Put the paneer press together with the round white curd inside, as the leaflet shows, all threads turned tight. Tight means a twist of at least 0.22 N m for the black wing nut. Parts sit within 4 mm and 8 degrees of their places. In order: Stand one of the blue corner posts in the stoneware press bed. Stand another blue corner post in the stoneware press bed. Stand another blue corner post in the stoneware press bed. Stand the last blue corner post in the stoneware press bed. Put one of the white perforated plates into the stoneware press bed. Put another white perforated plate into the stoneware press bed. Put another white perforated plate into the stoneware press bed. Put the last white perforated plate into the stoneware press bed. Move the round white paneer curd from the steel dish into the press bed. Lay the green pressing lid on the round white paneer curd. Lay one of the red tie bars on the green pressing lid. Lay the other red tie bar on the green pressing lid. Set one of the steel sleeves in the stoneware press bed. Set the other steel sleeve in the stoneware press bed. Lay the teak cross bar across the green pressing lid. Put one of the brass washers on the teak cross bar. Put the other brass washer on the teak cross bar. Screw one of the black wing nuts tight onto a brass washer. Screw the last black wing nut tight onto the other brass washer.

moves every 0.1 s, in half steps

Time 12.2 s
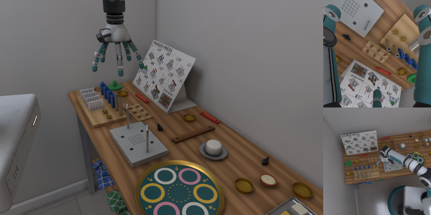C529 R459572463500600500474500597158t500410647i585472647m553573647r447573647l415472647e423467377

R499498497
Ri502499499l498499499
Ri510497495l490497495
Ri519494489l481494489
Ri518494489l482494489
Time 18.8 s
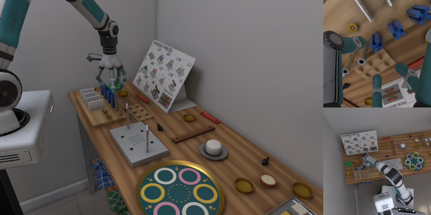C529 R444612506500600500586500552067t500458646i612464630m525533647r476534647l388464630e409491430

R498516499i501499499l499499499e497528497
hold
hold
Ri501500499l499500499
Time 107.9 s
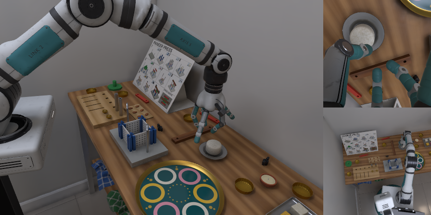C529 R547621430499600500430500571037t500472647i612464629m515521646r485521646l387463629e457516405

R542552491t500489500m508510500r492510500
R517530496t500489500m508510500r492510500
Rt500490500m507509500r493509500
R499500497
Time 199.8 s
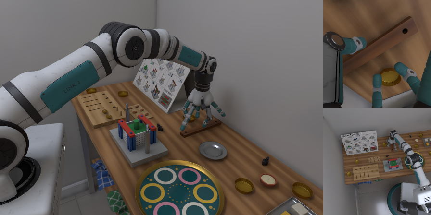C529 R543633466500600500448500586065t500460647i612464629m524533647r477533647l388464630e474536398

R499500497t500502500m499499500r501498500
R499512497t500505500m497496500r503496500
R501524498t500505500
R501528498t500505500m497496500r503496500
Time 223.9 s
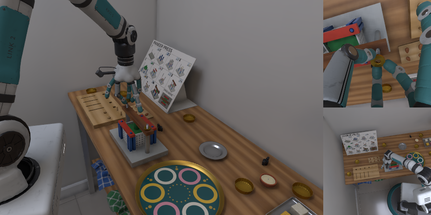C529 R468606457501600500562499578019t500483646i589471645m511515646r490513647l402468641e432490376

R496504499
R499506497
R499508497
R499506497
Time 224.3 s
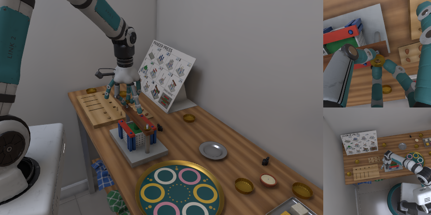C529 R468607457501600500562499578019t500483646i589471645m511515646r490513647l402468641e432491377

R499506497
R499504497
hold
hold
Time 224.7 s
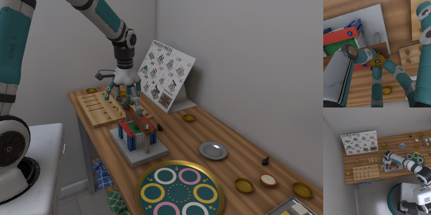C529 R468609457501600500562499578019t500483646i589471645m511515646r490513647l402468641e432491378

R499508497
R499516497
R501512498
hold
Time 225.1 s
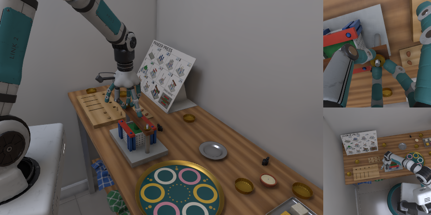C529 R468611457501600500562499578019t500483646i589471645m511515646r490513647l402468641e433491379

hold
hold
R499496497t500504498m497497498r503496498l499500499
Rt500499500m500499500r500499500l499500500
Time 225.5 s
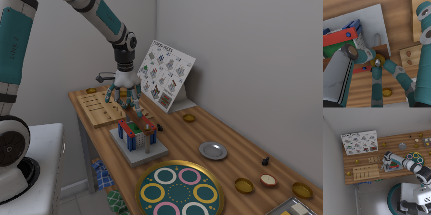C529 R468611457501600500562499578019t500483646i589471645m511515646r490513647l402468642e433491379

Rm500501500r500501500
Rm501501500r500501500
Rt500500499m501501500
Rt500499500m501501500r499501500l501500501
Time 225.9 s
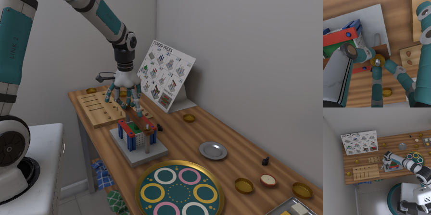C529 R468611457501600500562499578023t500481646i589471645m512517646r489515647l402468641e433491379

R499494497t500495500i502500499m503504500r497504499l500500501
R499490497t500491500i511496494m505507500r494508499l493497495
R499480497t500488500i516495491m507510500r492510499
R499468497500494500500m505507500r494508500l489496491
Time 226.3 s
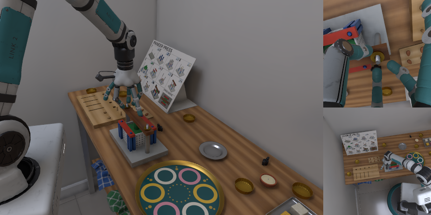C529 R468609457501600500562499578038t500473646i598468640m516522646r485521646l398467638e433491378

R504462500500466500500t500495501i512496491
R511464500498434499500i509497492l493498494
R520470503498414499500l493498494
R528476504500406500500i504499496l496499497
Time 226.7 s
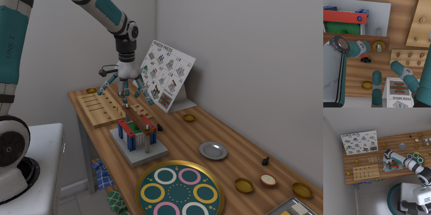C529 R470602457501600500524500597048t500468647i610464631m519526646r481525646l390464632e432490376

R533484504500402500500i502499498l497499497
R535488505500402500500
R534492507500404500500
R536494507500404500500
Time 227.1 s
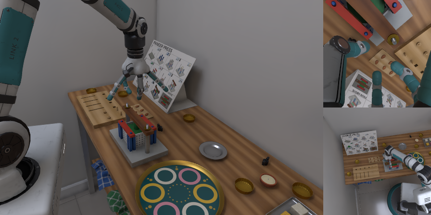C529 R478599459500600500453500588049t500468647i612463629m519526646r481525646l388463629e435491378

R536494505501402498500
R536496505501402498500
R536498505500404500500
R536502505500404500500
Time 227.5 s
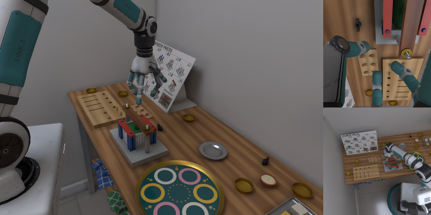C529 R486599461500600500406500534049t500468647i612463629m519526646r481525646l387463629e439494380

R534504507501404498500
R535508505501406498500
R536514505500422500500
R538528506498444499500
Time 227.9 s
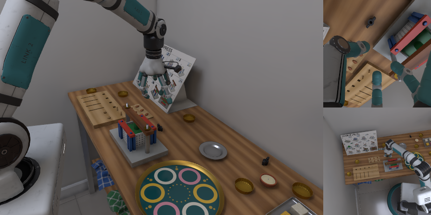C529 R494601463499600500405499469049t500468647i612463629m519526646r481525646l387463629e444498384

R538560506501470498500
R535594505501490498500
R521614502
R506616500
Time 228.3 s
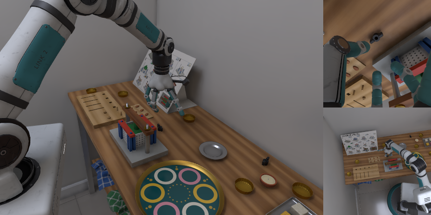C529 R501620465500600499410499456049t500468647i612463629m519526646r481525646l387463629e451507392

R499590497
R497558497
R497526497
hold
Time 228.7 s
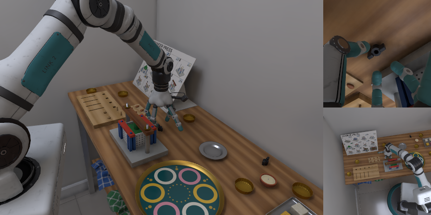C529 R501635465500600499410500456049t500468647i612463629m519526646r481525646l387463629e454512396

hold
hold
hold
R500510500t500504500m499498501r502498501
R500520500502502501500t500506500m498497501r503497501
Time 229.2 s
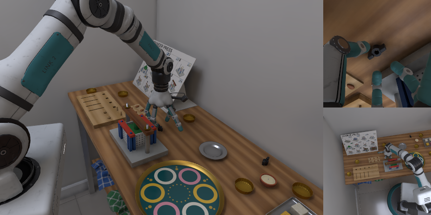C529 R501636465500600500410500456048t500468647i612463629m519526646r481525646l387463629e454513397

R498524499m497497500r503496500
R499520497500502500500t500506500m497496500r504495500
R499516497t500506500m497495500r504495500
R499514497t500506500m497496500r503495500
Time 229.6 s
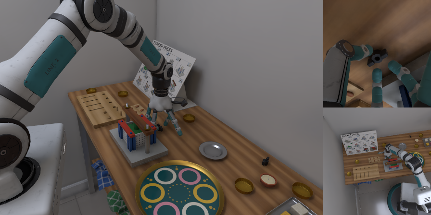C529 R501641465500600500410500457035t500476647i612463629m516522647r485520647l387463629e456515398

R499512497t500506500m497495500r504495500
R499508497t500506500m496495500r504495500
R499504497t500506500r504495500
R499502497t500506499m496495499r504495499
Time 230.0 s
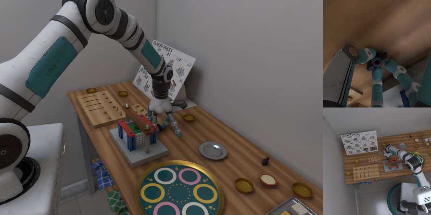C529 R501643465500600500410500457021t500483647i612463629m512517647r489515647l387463629e456517399

Rt500506499m496495499r504494499
R498500499t500500499r500498499
Rt500503498m499498499r502496498
Rt500509495i498501503m496495496r505492495l504501503
